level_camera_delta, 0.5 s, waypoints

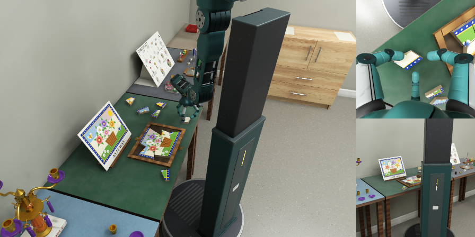R 63 917 1171, -7 98 -20, -97 -11 -20, 55, tips 0 -36 141, 31 18 141, -31 18 141. Base. Camera 952, 1 62 79, 100 -2 0

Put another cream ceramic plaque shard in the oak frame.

R500524500500500500501t500500499i500500500m500501500 B500500500
